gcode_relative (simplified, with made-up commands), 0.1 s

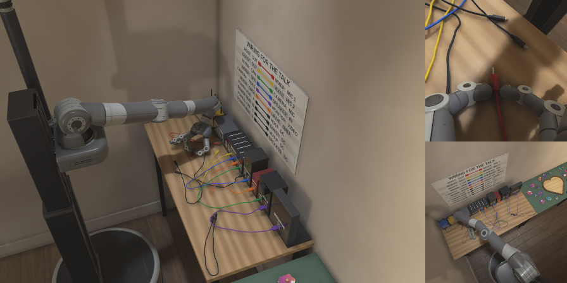R 587 148 10, -55 -41 -73, -69 72 12, 12, tips 0 -19 158, 30 125 157, 0 16 160, -30 125 157. Base. Camera 155 -1349 1382, 26 72 -64, 94 -35 -1

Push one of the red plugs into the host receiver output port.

G91 G1 X0.2 Y-0.1 Z-0.5 A0.0 B0.0 C0.0 S12.1
